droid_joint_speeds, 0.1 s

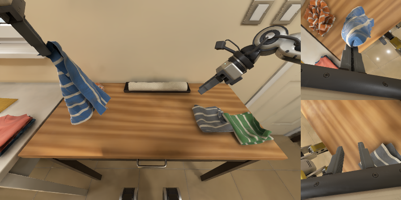R joints 102 64 -100 102 -56 69 -24, 440 -204 992, 1 57 -82, 82 -47 -32, 32. L joints 128 59 -93 106 -70 106 -9, 396 268 1158, 18 0 -98, -84 -52 -15, 2. Torso joints 385. Base. Head 0 46. Camera 121 0 1259, 70 0 -72, 0 -100 0

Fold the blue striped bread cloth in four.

[-0.15, -0.05, 0.17, 0.04, 0.24, -0.27, -0.48, 0.71, 0.21, -0.37, -0.10, -0.27, 0.07, -0.06, -0.32, 0.98, 0.011, 0.000, 0.000, 0.00, 0.00, 0.00]
